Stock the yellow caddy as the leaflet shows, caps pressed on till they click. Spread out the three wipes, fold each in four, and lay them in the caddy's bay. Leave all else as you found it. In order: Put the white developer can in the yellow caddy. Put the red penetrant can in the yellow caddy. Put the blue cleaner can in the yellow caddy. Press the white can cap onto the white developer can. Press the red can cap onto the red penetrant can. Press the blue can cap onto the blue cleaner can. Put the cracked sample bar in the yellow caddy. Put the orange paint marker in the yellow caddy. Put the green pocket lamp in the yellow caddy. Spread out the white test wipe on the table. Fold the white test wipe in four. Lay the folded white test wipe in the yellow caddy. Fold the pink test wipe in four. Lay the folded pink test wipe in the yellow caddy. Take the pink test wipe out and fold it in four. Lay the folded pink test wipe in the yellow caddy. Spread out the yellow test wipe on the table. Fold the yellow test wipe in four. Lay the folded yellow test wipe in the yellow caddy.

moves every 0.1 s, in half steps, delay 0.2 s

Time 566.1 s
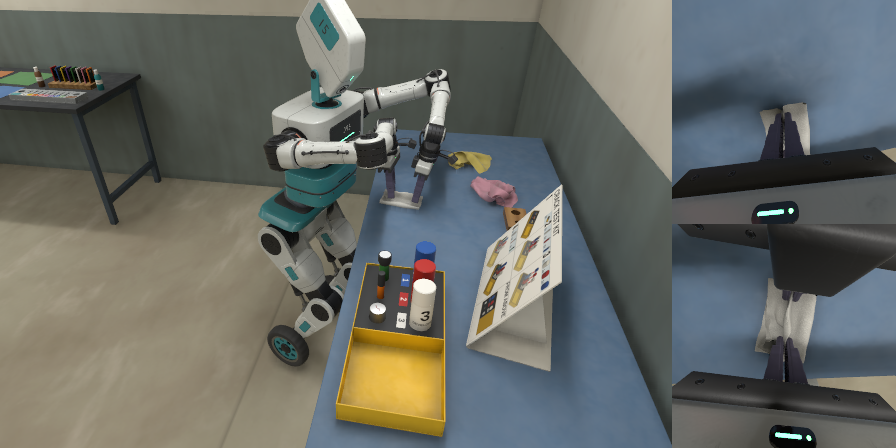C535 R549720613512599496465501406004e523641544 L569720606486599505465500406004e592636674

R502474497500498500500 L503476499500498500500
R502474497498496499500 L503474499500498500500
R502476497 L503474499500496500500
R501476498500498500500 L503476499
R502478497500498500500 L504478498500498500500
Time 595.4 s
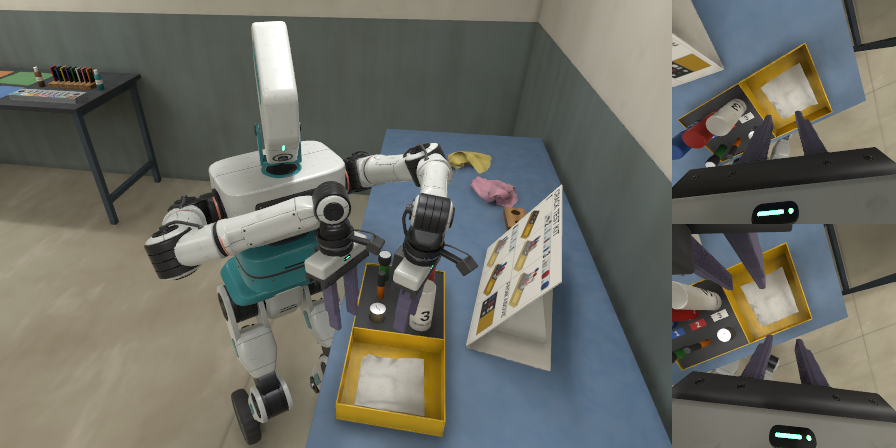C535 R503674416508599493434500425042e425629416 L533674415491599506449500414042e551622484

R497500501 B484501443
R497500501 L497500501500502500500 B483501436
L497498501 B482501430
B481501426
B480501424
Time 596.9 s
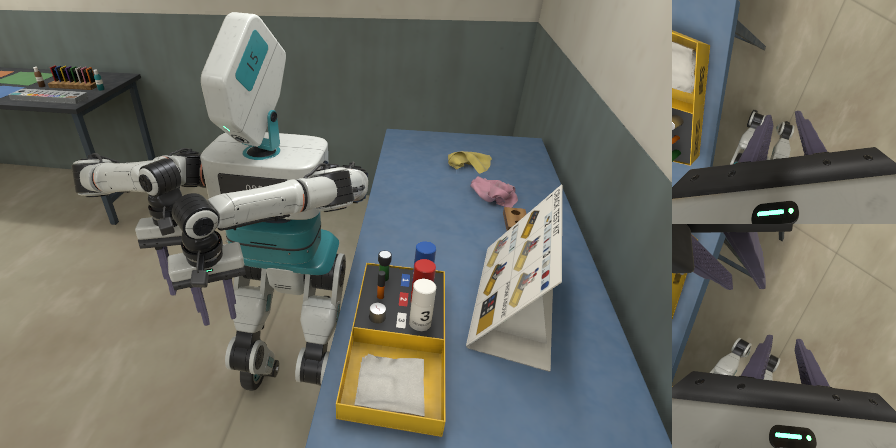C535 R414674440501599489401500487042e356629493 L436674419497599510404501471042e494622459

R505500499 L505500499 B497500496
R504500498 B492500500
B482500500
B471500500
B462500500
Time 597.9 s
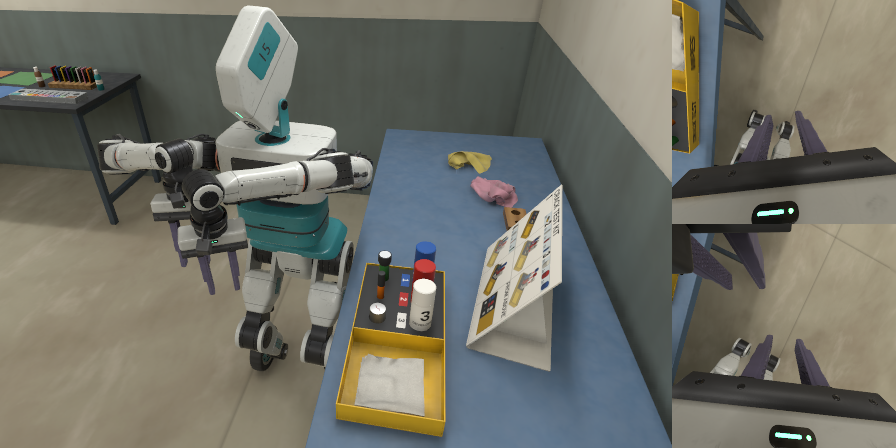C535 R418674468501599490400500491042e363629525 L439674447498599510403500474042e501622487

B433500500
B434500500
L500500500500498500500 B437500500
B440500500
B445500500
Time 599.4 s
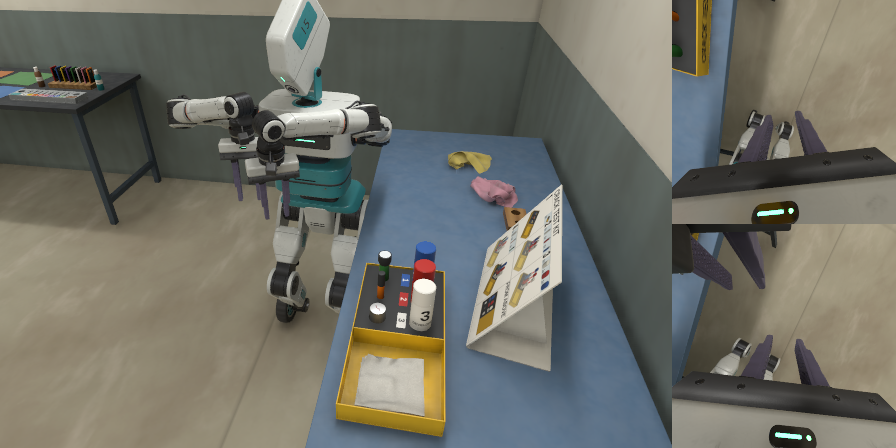C535 R437674534501599489401500490042e382629586 L459674512497599510404500472042e520622551

B499500530
R503500499 L502500501 B500500536
B500500542
B500500548
B500500553
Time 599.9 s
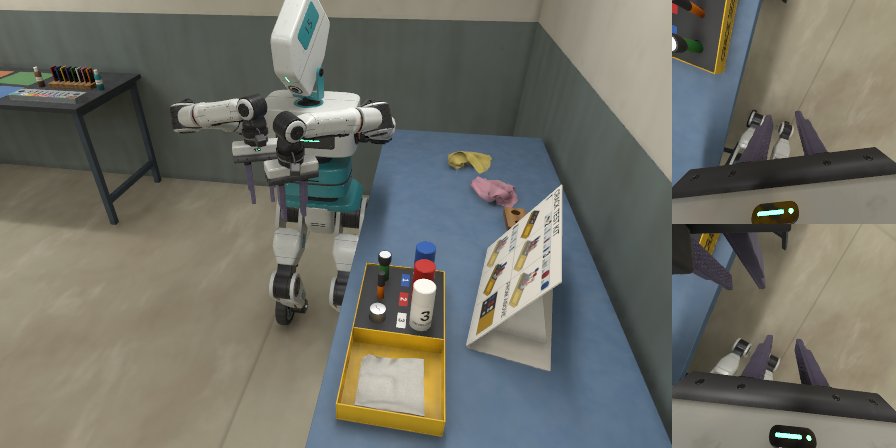C535 R450674530502599490402500479042e390629574 L474674511496599510408500462042e532622557

B500500558
B500500563
L503500499 B500500567
R502500501 B500500570
B500500573
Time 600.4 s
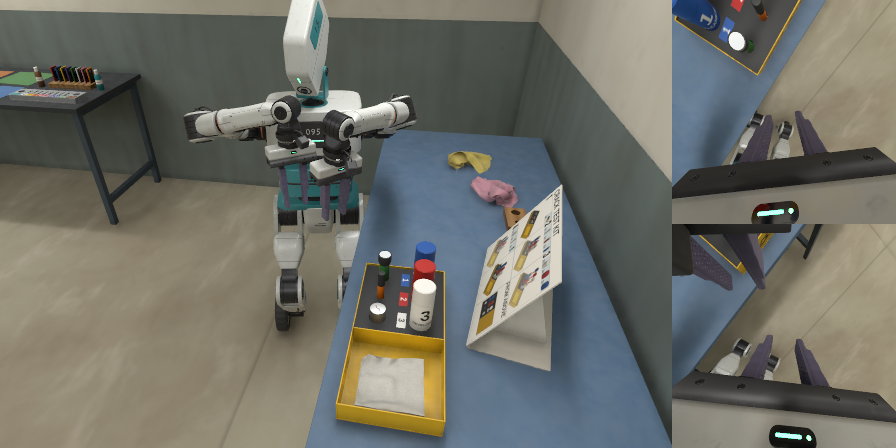C535 R477674527504599490409500458042e409629556 L504674514494599509418500442042e551622571

B500500576
B500500579
B500500581
B500500582
B500500583
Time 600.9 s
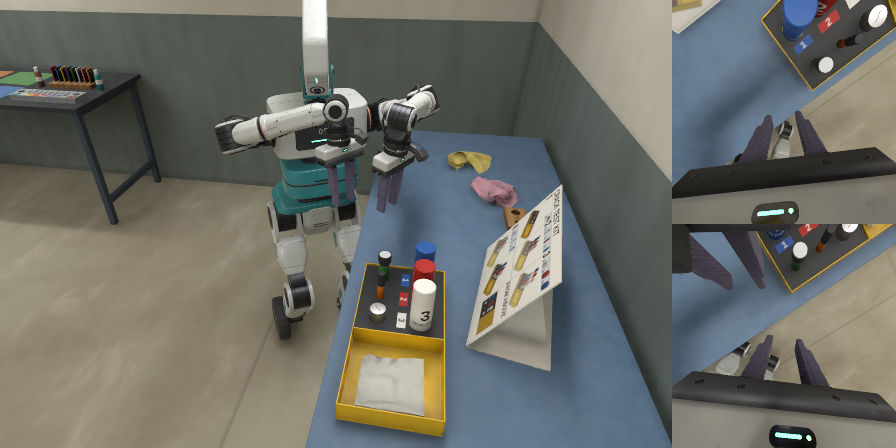C535 R511674531507599492425500433042e438629539 L541674527492599507438500421042e569622596

B500500583
B500500583
B500500583
B500500582
B500500579
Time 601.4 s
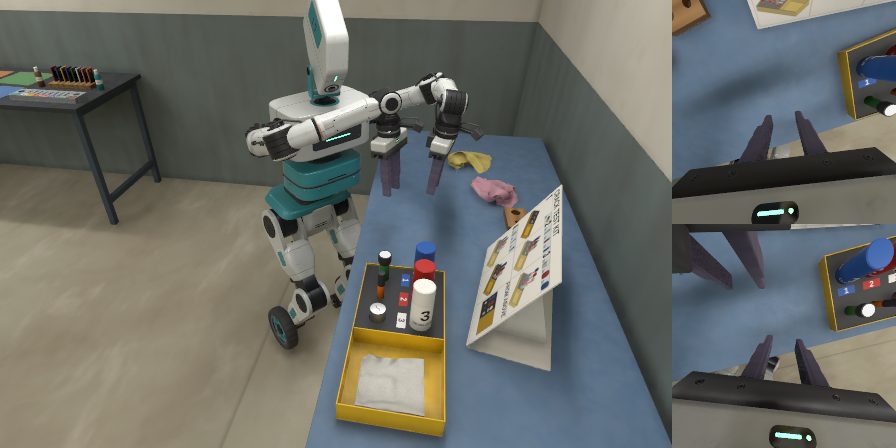C535 R546674548509599495450500413042e474629532 L576674553490599504466500406042e580622627

B500500577
B500500575
B500500572
B500500568
B500500564
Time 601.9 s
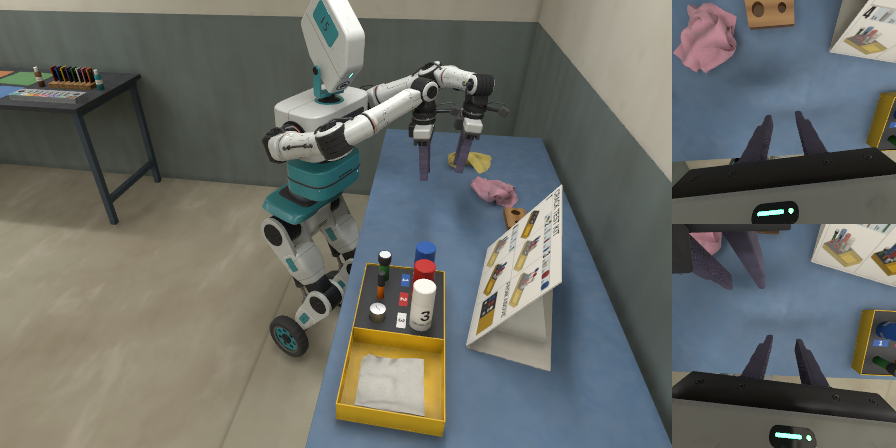C535 R572674572510599498478500402042e507629536 L599674586489599500496500400042e581622658

B500500559
B500500554
L498500499 B500500550
B500500545
B500500538
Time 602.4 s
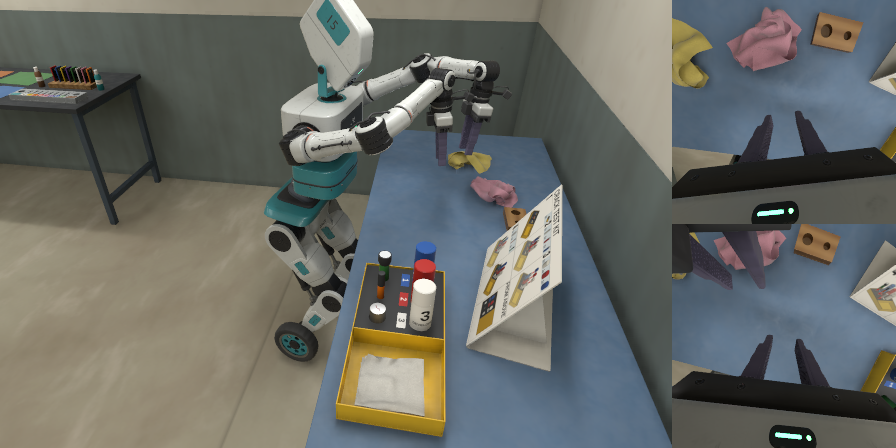C535 R586674595510599500501500400042e531629545 L609674615489599498519500402042e576622680

R499500497 B500500532
B500500526
B500500520
L501500498 B500500514
R499500497 L499500497 B500500507
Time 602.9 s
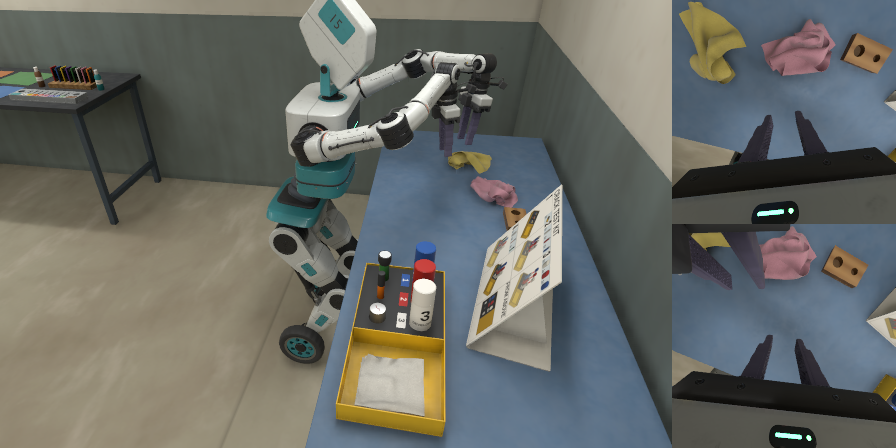C535 R592674609510599501514500401042e542629552 L612674632490599497531500405042e571622691

L499500497
hold
hold
hold
R498500496500504500500 L502502504500506500496
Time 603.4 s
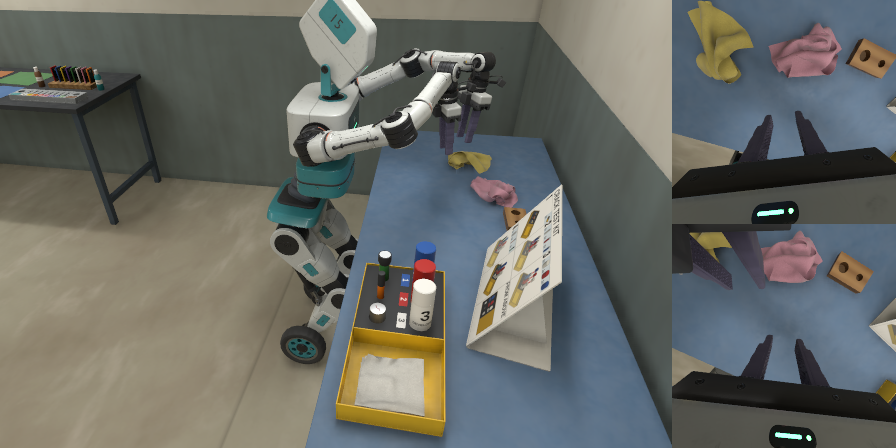C535 R592674611510599502516500401042e543629552 L612674634490599497533500406042e571622692

R496502491500508500500 L506504506500512500500
R495502485500512500500 L508506510500522500500
R493502480500516500500 L511508513500530500500
R491504476500520500500 L513510517500534500500
R489504475500522500500 L515512518500534500500
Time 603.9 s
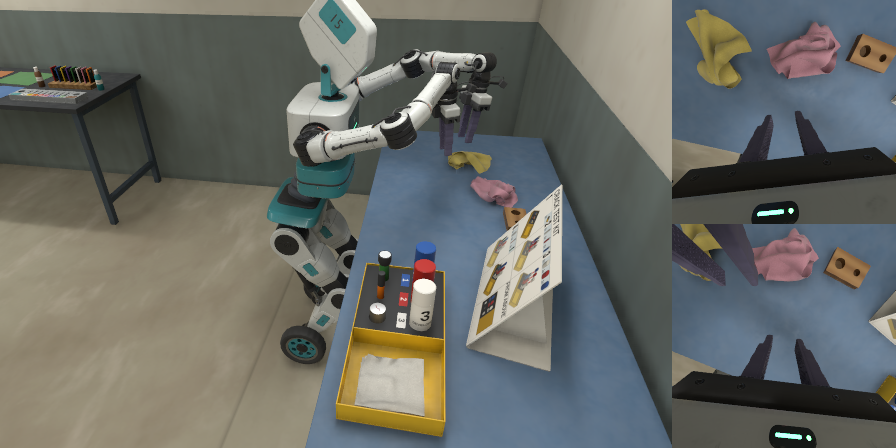C535 R591674609511599501509500400042e542629549 L614675636490599498521500402038e572623692

R489504475500522500500 L516512516500536500500
R489504475499522502500 L515510518500538500500
R490504473499522502500 L513512517500538500500
R490504473500522500500 L515512518500536500500
R489504475500522500500 L516512516500536500500
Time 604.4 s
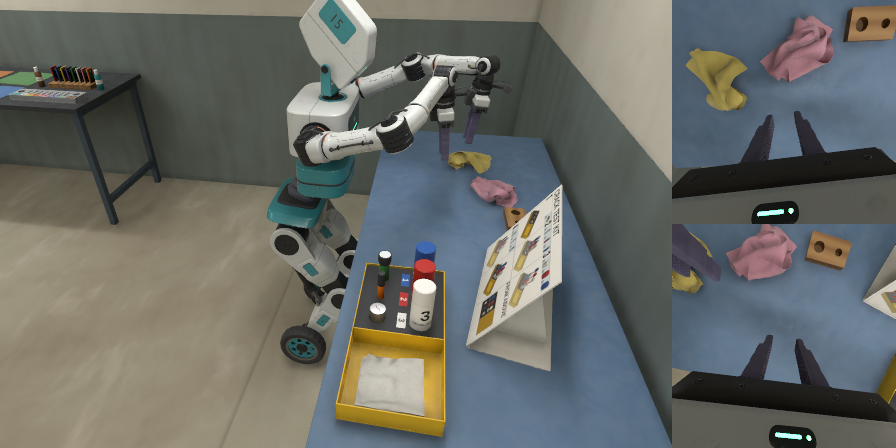C535 R588675602510599498488500401042e539629544 L618678641489599501486500401038e573626692

R489502475500522500500 L516510516501538498500
R491502476500522500500 L516512516501538498500
R491504476500522500500 L514512515500538500500
R492506479500522500500 L515514514502536501500
R494506483500522500500 L515514511502536501500
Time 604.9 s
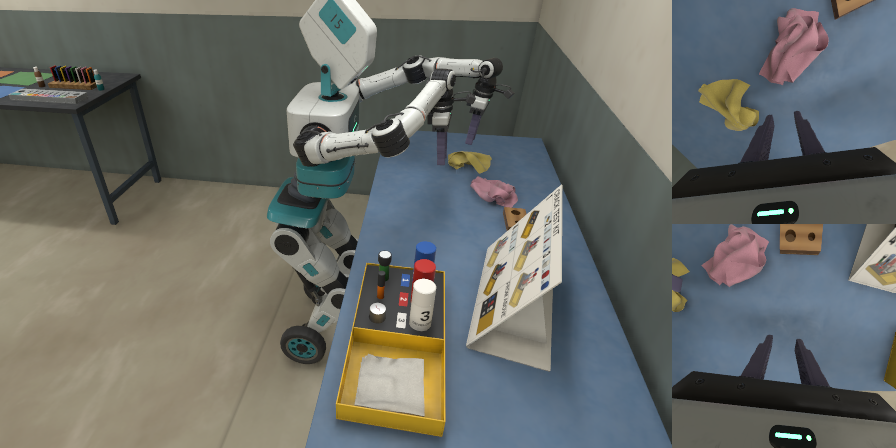C535 R586676595510599496467500406042e535630539 L622681645491599505452500412038e574629691

R495506485500520500500 L512516507502536501500
R494506487500520500500 L513516505502536501500
R494506487500522500500 L515514506504538500500
R495506485499522502500 L514514508504538500500
R495506485499522502500 L514516508502536501500
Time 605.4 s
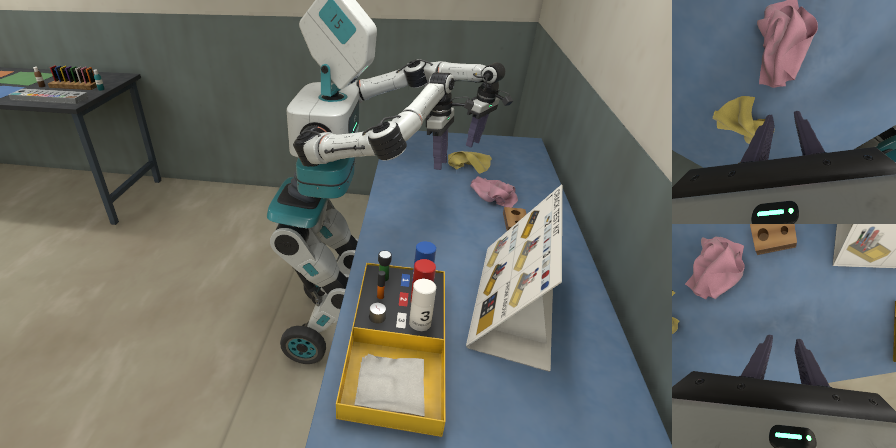C535 R584678590510599495448500414042e533630536 L626685648492599510425501434038e575632688

R495506485500522500500 L513516505502536501500
R493506484500522500500e488496488 L513516505502538501500
R493506484500522500500e489496491 L515514506502538501500
R494506487500520500500e491498492 L517516507502536501500
R495506485502520501500 L515516506503536502500
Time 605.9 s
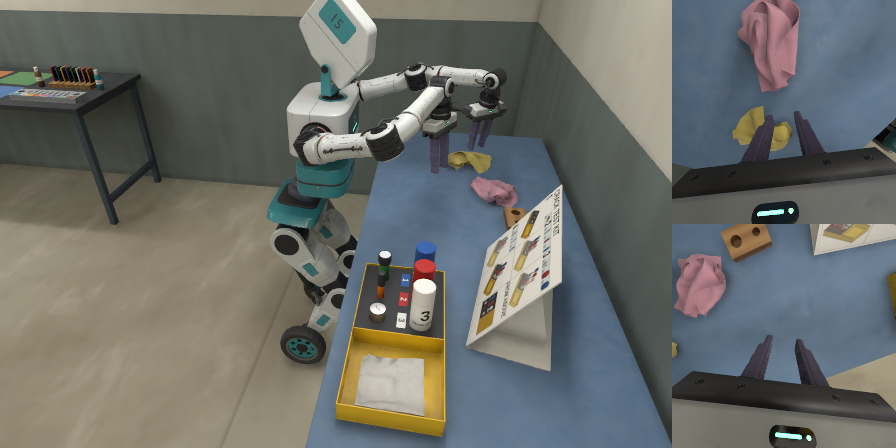C535 R582679586508599492431500427042e531630534 L629689650495599514406501465038e575634687

R496506486502522501500 L513516505504536500500
R495506488500520500500 L511516504503536499500
R498506492500518500500 L512518503503536499500
R500506496500518500500 L512520500505536499500
R502508497500518500500 L512522495506538497500
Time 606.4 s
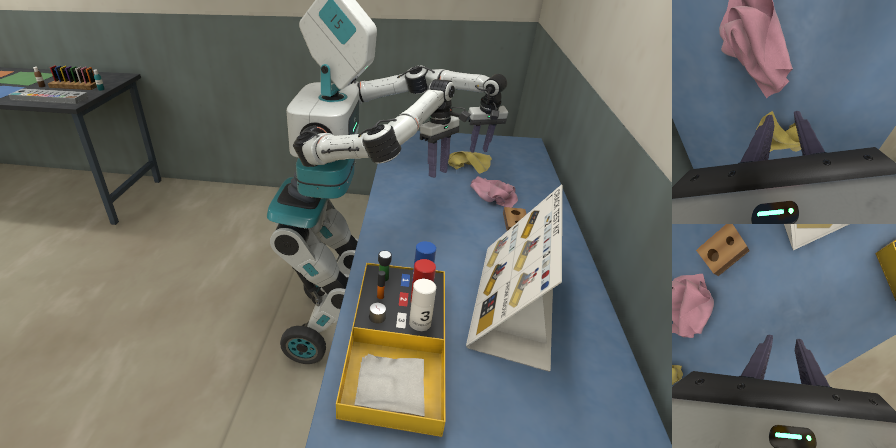C535 R581681583506599492418500442042e529630532 L633694651500598518400500500038e576636687

R503508499500516500500 L510522494506538497500
R503506499500516500500 L510522494505536496500
R503506499500516500500 L511524493504536498500
R503506499502516501500 L511524493505536499500
R503506499502516501500 L511522493506536497500
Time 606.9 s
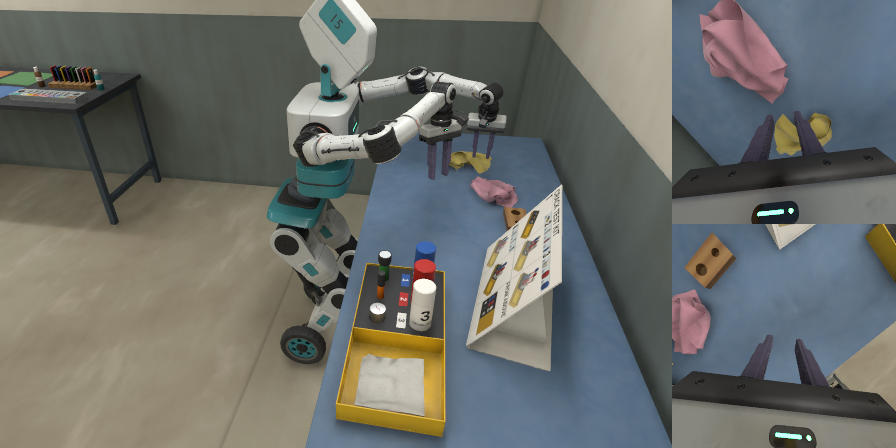C535 R581683582505599491411500455042e530631533 L636699650509597521405502532038e576637688

R503506499500516500500 L511522493505536496500
R504508500500516500500 L510522494505536496500
R504508500500516500500 L510522494506536497500
R503506499500516500500 L510522492506534497500e500498507
R503506499500514500500 L510520492505532499500
